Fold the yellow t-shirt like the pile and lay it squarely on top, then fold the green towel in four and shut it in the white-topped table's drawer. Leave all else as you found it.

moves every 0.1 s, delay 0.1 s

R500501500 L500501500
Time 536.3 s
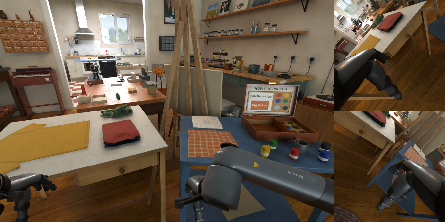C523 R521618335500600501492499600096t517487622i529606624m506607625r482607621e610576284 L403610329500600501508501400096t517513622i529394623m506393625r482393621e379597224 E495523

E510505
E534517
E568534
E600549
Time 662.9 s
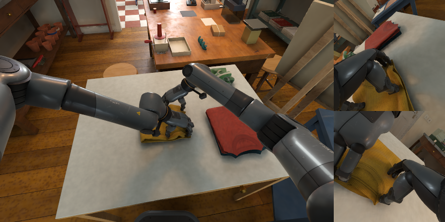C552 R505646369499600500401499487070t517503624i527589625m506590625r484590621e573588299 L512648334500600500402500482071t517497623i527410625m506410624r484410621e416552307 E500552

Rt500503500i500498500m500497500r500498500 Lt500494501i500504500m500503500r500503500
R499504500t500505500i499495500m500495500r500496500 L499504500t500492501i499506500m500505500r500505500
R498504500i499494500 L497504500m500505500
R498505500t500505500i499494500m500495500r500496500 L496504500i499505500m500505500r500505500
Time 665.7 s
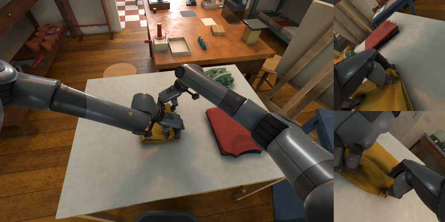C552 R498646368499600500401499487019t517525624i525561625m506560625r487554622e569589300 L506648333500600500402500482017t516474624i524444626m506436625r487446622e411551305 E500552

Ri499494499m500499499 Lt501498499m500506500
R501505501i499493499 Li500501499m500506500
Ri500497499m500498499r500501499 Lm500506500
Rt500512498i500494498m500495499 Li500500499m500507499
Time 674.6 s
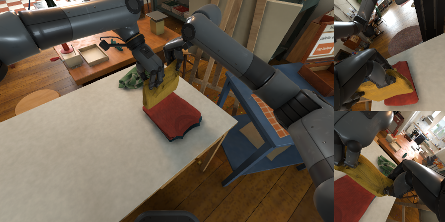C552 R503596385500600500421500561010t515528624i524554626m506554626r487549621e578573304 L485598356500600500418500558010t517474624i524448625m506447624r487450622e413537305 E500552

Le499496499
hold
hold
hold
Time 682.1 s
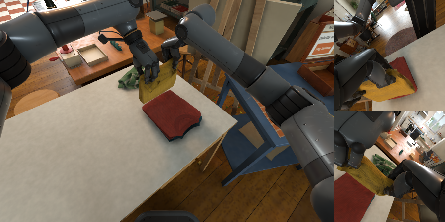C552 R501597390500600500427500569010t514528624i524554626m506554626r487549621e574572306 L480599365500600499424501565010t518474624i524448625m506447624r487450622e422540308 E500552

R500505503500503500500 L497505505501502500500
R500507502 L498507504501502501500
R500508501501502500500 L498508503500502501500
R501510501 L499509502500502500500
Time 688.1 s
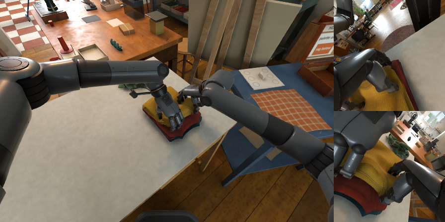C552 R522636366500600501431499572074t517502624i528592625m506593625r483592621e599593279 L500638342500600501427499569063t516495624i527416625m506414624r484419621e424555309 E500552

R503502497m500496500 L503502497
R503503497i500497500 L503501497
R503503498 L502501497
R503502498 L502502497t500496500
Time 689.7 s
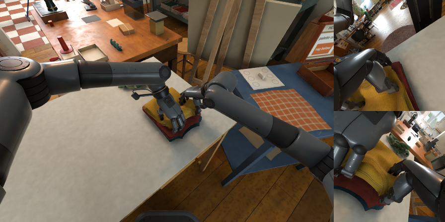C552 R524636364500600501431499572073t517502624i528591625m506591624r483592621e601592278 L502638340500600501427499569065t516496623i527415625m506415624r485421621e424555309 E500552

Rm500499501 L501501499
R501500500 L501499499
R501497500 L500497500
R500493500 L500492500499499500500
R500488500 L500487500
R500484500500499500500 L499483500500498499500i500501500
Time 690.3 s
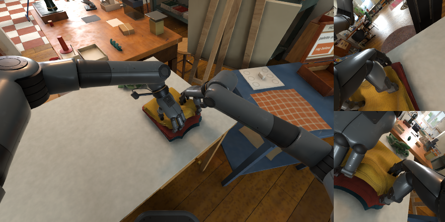C552 R524634364500600500431500572072t517502624i528590625m506591625r483592621e601591278 L502636339500600500427500568062t516493623i527415625m506415624r485421621e423553309 E500552

R500482500500498500500i500501500m500501500 L498482500500498499500m500501500
R500482500 L497481500500498500500t500502500i500498500m500498500r499492500
R501482501499499500500 L496482501499498500500t500506500i501493500m500494500r499488500
R503482503499498500500 L495482500499498500500e493489498
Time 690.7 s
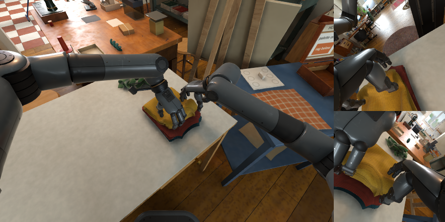C552 R525627364500600500430500571073t517502624i528591625m506591625r483592621e602588280 L501628340500600500425500566062t517493623i527415625m506414624r484417621e419550308 E500552

R505483503 L493483500e493488497
R506485503500499500500 L493484500500499500500e492489496
R505487503 L493486499500498500500
R504491502500499500500 L495490499
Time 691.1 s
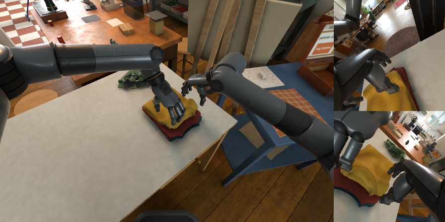C552 R527619365500600499428501570073t517502624i528591625m506591625r483592621e603585281 L498621340500600499423501564072t516498623i528409625m506409624r483409621e416545306 E500552

R503494501 L497494500
R502497501
hold
hold
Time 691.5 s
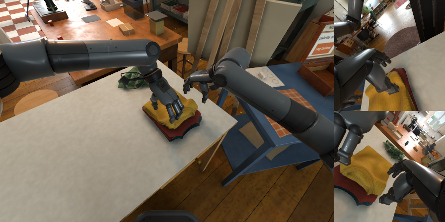C552 R528617365500600499428500569073t517502624i528591625m506591625r483592621e603584281 L497618339500600499423501564072t516498623i528409625m506409624r483409621e415544306 E500552

hold
R498502500t500504500i500495500m500495500r500495500 L500502501500501500500t500493500i499506500m500506500r500505500
R497504501500501500500t500510500i499489500m500489500r501489500 L500505503t500488500i499511500m500511500r501510500
R494508503500502500500t500511500 L500509505500502500500t500494500i500502500m500501500r501506500
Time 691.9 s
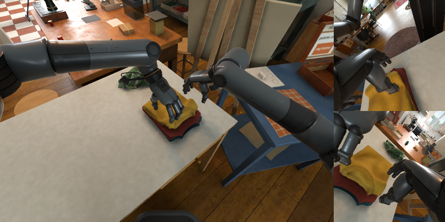C552 R527618366500600499428501569064t517506624i527586625m506587625r484587621e603585282 L497619340500600499423501564062t516492623i527414625m506414624r484413621e416545306 E500552

R492511504500503500500t500504500i500498500m500499500r500495500 L501512507500503500500t500499500i500501500m500501500r500501500
R491514503500503500500t500499500i500499500m500499500r500499500 L501515508500504500500t500497500i500504500m500504500r500503500
R492515503501503500500t500498500r500499500 L500517508500505500500t501494500m500504500
R492516502501503500500t500506500i500495500m500496500 L500517507501504500500t500499500i500501500m500501500r500502500
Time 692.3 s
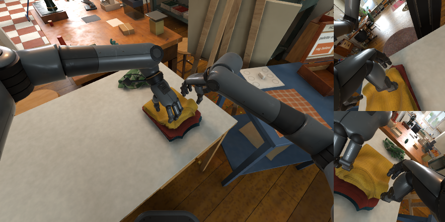C552 R524623367500600499431501572056t517510624i527582625m506583625r484581621e601587282 L497625343500600499427501568055t517489623i527418625m506417625r484417621e419548308 E500552

R494516501500503500500t500501500i500498500m500498500 L500517505501504500500t500499500i500501500m500501500r500502500e510508503
R495516501500503500500t500502500 L500517503500504500500t500493500i500505500m500504500e509507502
R496516501500503500500t500501500 L500516503500504500500t500499500i500502500m500502500
R498513500t500501500 L500512502t500496500i500502500m500501500r500505500
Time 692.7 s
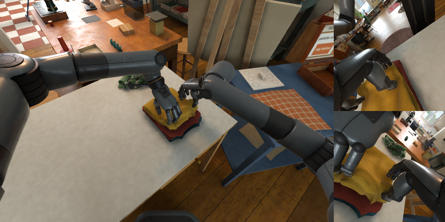C552 R521630368500600499434501575051t517512624i526579625m506580625r484581621e598590282 L498632345500600499431501572046t517484624i526422625m506420625r484420621e423553309 E500552

R499506500501501500500 L500507501501502500500t500503500i500498500r500500499
R499502500 L499503500r500499500
Lr500498500
R500500500 L500501500i500499500
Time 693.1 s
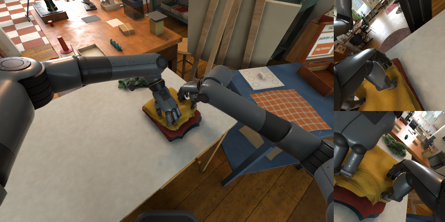C552 R521633368500600500435500576050t517513624i527579625m506580625r484581621e597592282 L497635345501600500433500574049t517486624i527420625m506420625r484420621e425555310 E500552

hold
hold
R500501500
L500501500
R500502500
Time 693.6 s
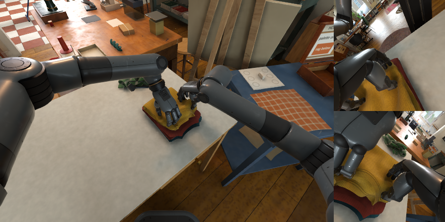C552 R521633368500600500435500576050t517513624i527579625m506580625r484581621e597592282 L497635345500600500433500574049t517486624i527420625m506420625r484420621e425555309 E500552

R500502500
R500502500 L500501500
R500502500
R500502500
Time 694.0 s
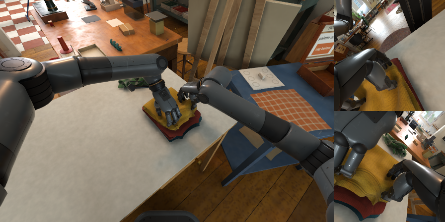C552 R521634368500600500435500576050t517513624i527579625m506580625r484581621e597592282 L498635346500600500433500574049t517486624i527420625m506420625r484420621e425555309 E500552

R500502500 L500502500
R500502500
R500502500 L500501500
R500502500
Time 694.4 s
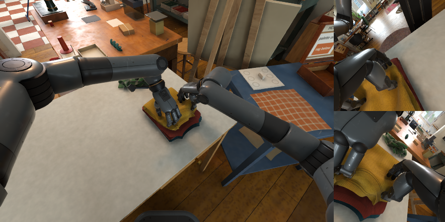C552 R521634368500600500435500576050t517513624i527579625m506580625r484581621e597593281 L498636345500600500433500574049t517486624i527420625m506420624r484420621e425556309 E500552

R500502500 L500501500
R500502500 Li500500499
R500502500
hold
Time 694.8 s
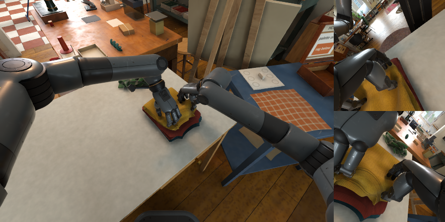C552 R521635368500600500435500576051t517513624i527579625m506580625r484581621e596593281 L498636345501600500433500574049t517486624i527420624m506420624r484420621e425556310 E500552

R500502500 L500502500
Rt499501499 Li500500501
Ri500501500m500499500
hold
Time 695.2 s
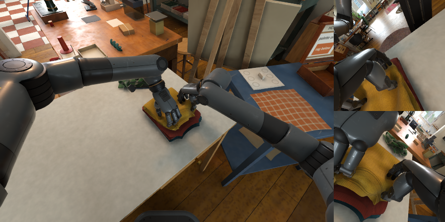C552 R521636368500600500435500576050t516514623i527580625m506580625r484581621e596593281 L498636345501600500433500574049t517486624i527420625m506420624r484420621e425556310 E500552

hold
R500501499t500494500i501506499m500506499r500505500 Lt500506500i501495500m500494501r499494500
R501501498t500487500i501513499m500513499r499510500 Lt500512500i501487500m500486500r499486499
R502501498t501480500i502521499m500520499r499515500 Lt500516500i502480499m500479500r498479499
R502501499t501486500i502521499m500520499r499512500 Lt500513500i502480498m500479499r499486499
R501501499t500493500i502516498m500516499 L500501500i501492499m500485498r500495500
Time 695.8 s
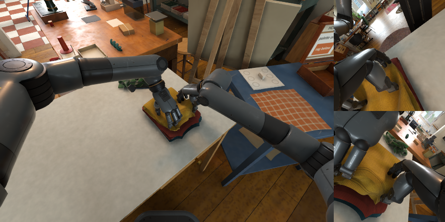C552 R521636367500600500435500576073t516502623i528592624m506592624r484590621e597593281 L497636346501600500433500574072t517496624i528407625m506408625r483407621e425556310 E500552

R501501498 L500501500i500501501
R501501498t500501500i500502499 L500501499t500499500m500497500r500503501
R501501498t500505501i500495502m500497501r500498500 L500501499t500494501i500505502m500504502r500504500
R502501498t500511501i499490503m500493501 L500502500t500489501i500507501m500507502
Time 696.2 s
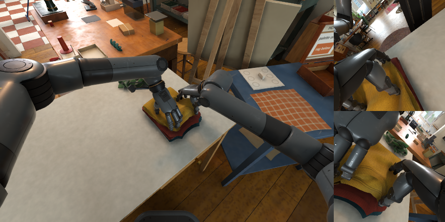C552 R522636366500600500435500576094t517496623i529606623m506606623r483597621e598593280 L498637345500600500433500574089t517503624i528401625m506393624r483403621e425556309 E500552

R502501498t500516502i499486504m500491502 Lt501484501i499510501m500509501
R502502498t500514501m500492501 L501502500t501485501
R502502497t500507500i499492501r500498500 Lt501491500m500504500r500502500
R502502497t500499500i500497500 Lt500498500m500503500r500504500
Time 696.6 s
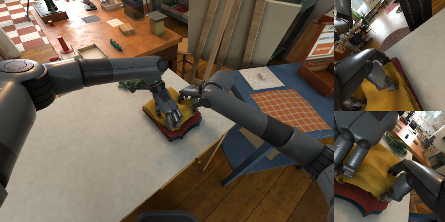C552 R523636366500600501435499576070t517511625i528596626m506598625r483595621e599593279 L498637345500600500433500574066t517488625i527410626m506402625r483405621e425557309 E500552

R503502497t500496499i500497499m500497500r500496500 L500501499t500503499i500500499
Rt500495499i500498499 Lt500504499i500499499r500503500
R501503498t500495499i500498499 L500502500t500504499r500502500
Rr500498500 Li500500499m500502500r500503500
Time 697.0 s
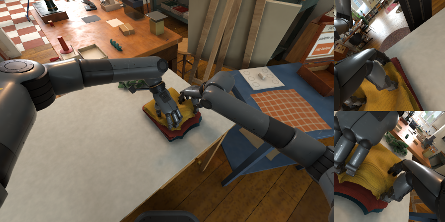C552 R523636365500600501435499576072t517508624i528595625m506597624r483591621e599593278 L498637345500600500433500574067t517491624i527410625m506404625r483409621e425557310 E500552

Rt500498500m500497500r500498500 L500501500r500503500
R501502500499500499500 Li500501500m500502500r500503500
Rt500493499i500499500m500498500r500505500 Lt500501500m500502500r500503500
Rt500491499i500502500m500501500r499508500
Rt500492500i500503501
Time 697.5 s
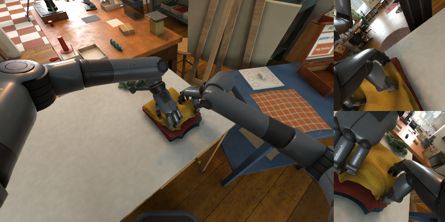C552 R523636365500600501435499576076t516504624i528595624m506597624r484590621e599593278 L498638345500600500433500574067t517492624i527411625m506406625r484413621e425557310 E500552

hold
hold
R500502500m500500501
R499502500 Lt500501500
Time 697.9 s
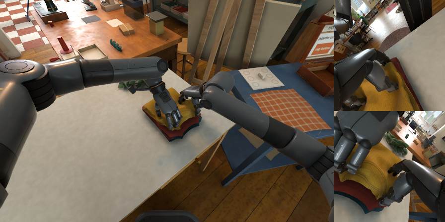C552 R523636365500600501435499576086t516496624i528597625m506599625r483597621e599593278 L498638345500600500433500574067t517492624i527411625m506406625r484414621e425557310 E500552

R499501500 L499499501499499500500
R499500501i500502499m500499500 L499497501499498500500
R500497501 L499493500500497500500
R500494500 L499488500500495500500
R500490500500499500500i500501499 L499484500500493500500
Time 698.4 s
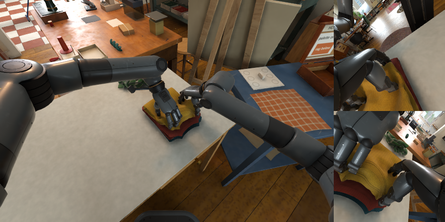C552 R523635365500600500435500576086t516496624i528598625m506598625r483597621e599593278 L497635345500600500430500572067t516492624i527411625m506407625r484414621e423555309 E500552

R500487500 L498482498500492500500
R501486500499499500500i500499500 L497482498500492500500t500504500i500499500m500503500r500495500
R500486500499499499500 L495483497500491500500t500510500i501493500m500497500r499490500
R500486500500499500500 L492485495500491500500t500511500i501492500m500495500r499490500
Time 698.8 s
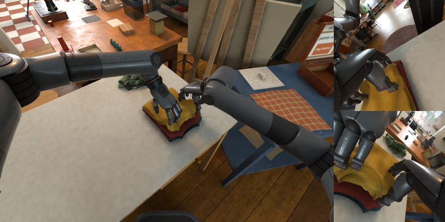C552 R524631365500600500434500575086t516496624i528599624m506598625r483597621e600591279 L497629345500600500423500564068t516493624i527411625m506407625r484413621e419552308 E500552

R502487500500499500500 L488485494500491500500r499493500e481485492
R505488500500499500500 L486486493500491500500
R507487500500499500500 L484487491499491500500
R508488499 L482489490499491500500
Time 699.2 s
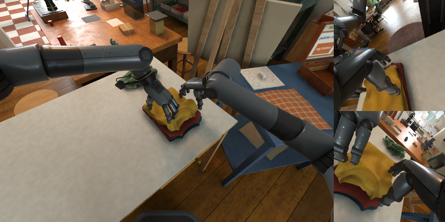C552 R525624365500600500433500574086t516496624i528598624m506598625r483597621e602588280 L491621342500600500414500551085t516504624i528403625m506403625r483403621e408544302 E500552

R509489499500499500500 L480490489500491500500
R509490499 L480492489500492500500
R508492499500499500500 L483494490500493500500
R506494499 L487497493499495500500
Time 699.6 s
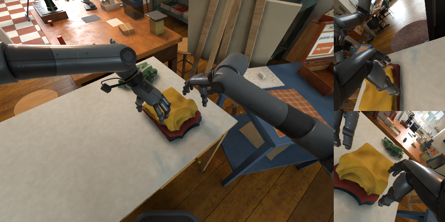C552 R529619364500600500432500573086t516496624i528598624m506598625r483597621e604586279 L483617337500600500408500540085t516504624i528403625m506403625r483403621e398540295 E500552

R505497500 L492499496499497500500
R502499500 L496500498e498494497
Le500495499
hold
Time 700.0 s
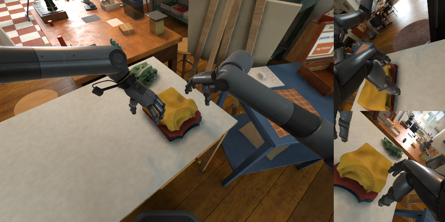C552 R530618364500600500432500573086t516496624i528598624m506598625r483597621e605585279 L480617335500600499407500536085t516504624i528403625m506403625r483403621e396538293 E500552

R500500500
Ri500498500m500499500 Lm500501500r500502500
R499500501t500506500i499492500m500494500r501494500 L500500501t500494500i499506500m500506500r501507500
R498500502t500511500i499487500m500488500r501489500 L500500503500501500500t500489500i499511500m500511500r501513500
R496500504t500510500i499487500m500488500r501489500 L500500505500502500500t500490500i499511500m500512500r501512500
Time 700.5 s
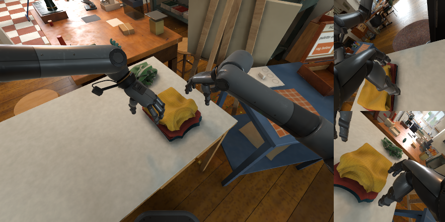C552 R530618364500600500432500573078t516499624i528593625m506594625r483594621e605585279 L480617336500600499407500536078t516501624i528406625m506406625r483407621e397538293 E500552

R493501506499500499500t500510500i499494500m500488500r501489500 L501501507500503500500t500490500i499510500m500512500r501506500
R490502508t500508500i499494500m500495500r500496500 L501502511500505499500t500491500i500504500m500505500r500505500
R487502511t500502500m500496500r500495500 L501503515500507499500t500498500i500504500m500504500r500504500
R485502513499501500500t500502500 L501503517499507499500t500498500i500503500
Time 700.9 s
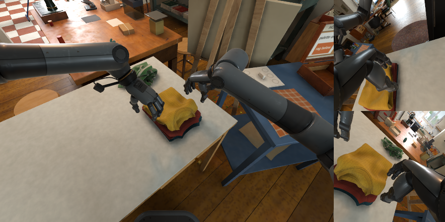C552 R527619367501600499432502573055t517511624i527582625m506582625r484583621e601586284 L480617340501600499409501542055t516489624i527417625m506418625r484417621e400541297 E500552

R484504514t500498500i500500501m500499500 L501504518499507499500t500501500i500500499m500501500
R484504514500501499500t501504499i500497500m500498499 L501505518500508499500t501494499i500502499m500502499
R484504514t500502500i500499500m500499500 L501506518500508499500t500498500i500501500m500501500
R484504514499500499500t500504500i500497500m500498500 L501506518500508499500t500497499i500504500m500502499
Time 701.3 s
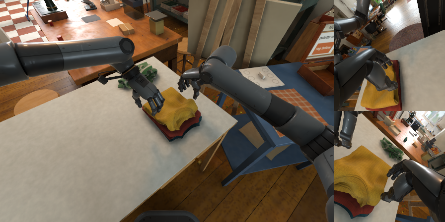C552 R521620372502600497433503574053t517511624i527580625m506580625r484580621e595586288 L481619346502600498414503551052t517488624i527419624m506420625r484420621e405545300 E500552

R484505514t500501500i500501500m500501500 L501506517500508499500t500501500i500501500m500499500
R484505514500501500500m500501500 L501506517500508500500m500499500e521507511
R485506513500501500500i500502500m500501500 L501507517500508500500e523506511
R485507513500501499500 L501508517500508499500
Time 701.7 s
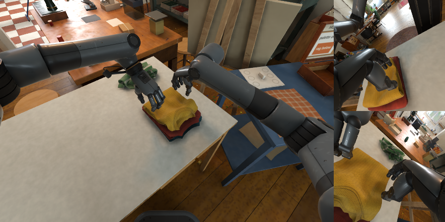C552 R514622378503600496433505574049t517514624i526579625m506580624r484580621e587586294 L481622354503600497421504561049t517486623i526421624m506420624r484420621e413549305 E500552

R485507514499501499500 L501509516499508499500
R485507513 L501509515499508499500
R487508512500501500500 L500510514500507500500
R489507510500501500500 L501509512500506500500
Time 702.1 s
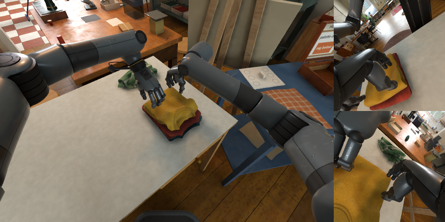C552 R507624384504600494434507575050t517514624i527580625m506580625r484580621e579584299 L481624361504600495429506570050t517487624i527421624m506420624r484420621e425553309 E500552

R491505508 L501507509500505500500
R494503505500500499500 L500505506500503500500
R497503503 L500503503500502500500
R498501502 L500501501
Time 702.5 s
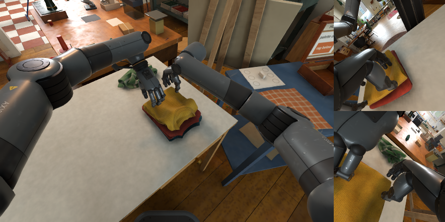C552 R503627388505600494435508575050t517514624i527580625m506580625r484580621e572584302 L481628365504600494434507575050t517487624i527421624m506420624r484420621e435557311 E500552

hold
hold
R500502500 L500502501
R500504500 L499505501
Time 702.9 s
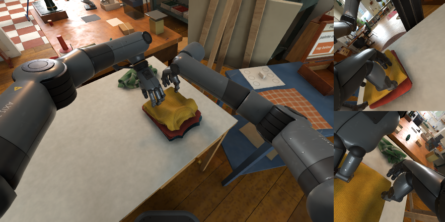C552 R503627388505600494435508575050t517514624i527580625m506580625r484580621e572583302 L481628365504600495435507576050t517487624i527421624m506420624r484420621e436557311 E500552

R499507500500499501500 L499508501501499500500
R498509501 L499510501
R498510502500499500500 L498510501500498500500
R498510501501499500500 L499510501e507504499
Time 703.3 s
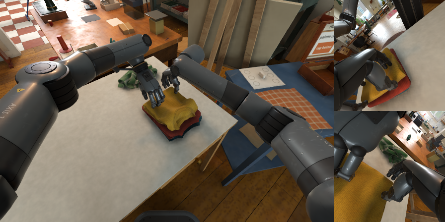C552 R502630389504600494434507575050t517514624i527580625m506580625r484580621e571584302 L481631366504600495434506575050t517487624i527421624m506420624r484420621e436559311 E500552

R498508501 L499508502e507502499
R499506500 L500506501500499500500e505502499
R500503500 Le501502499
R500501500500499500500 L499501500
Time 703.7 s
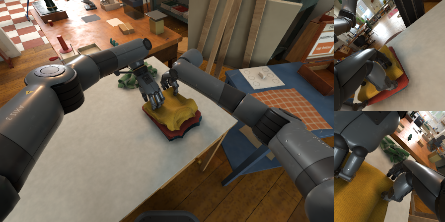C552 R501634389504600495433507574050t517514624i527580625m506580625r484580621e569585301 L481635367504600495433507574050t517487624i527421624m506420624r484420621e439562311 E500552

hold
R500499500500500500500
hold
R500500500 L500500500
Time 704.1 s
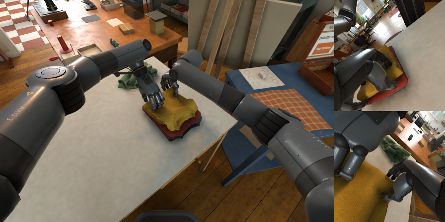C552 R501634389504600495433507574050t517514624i527580625m506580625r484580621e569585301 L481636367504600495433507574050t517487624i527421624m506420624r484420621e439562311 E500552

R500501500 L500501500
R500502500
R500502500 L500502500
R500502500
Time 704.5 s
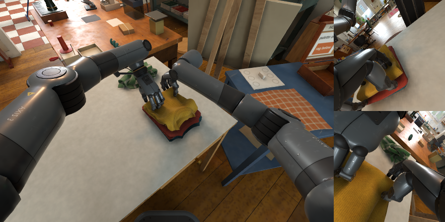C552 R501635389505600495433507574050t517514624i527580625m506580625r484580621e569586301 L480636367505600495433507574050t517487624i527421624m506420624r484420621e440562311 E500552

R500502500 L500502499
R500502499
R500502499t500499500 L500502500i500499500
Li500499501
